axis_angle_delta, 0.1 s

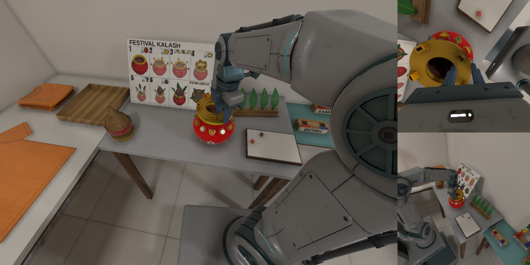R 406 97 166, 0 -1 -100, -87 -49 0, 34. Base. Camera 0 155 558, 64 4 -77, 6 -100 0

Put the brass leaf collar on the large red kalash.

position: 0.0 0.0 -0.5; rotation: 0.48 -0.87 0.03 0.2; gripper: 2.5
base: 0.0 0.0 0.0
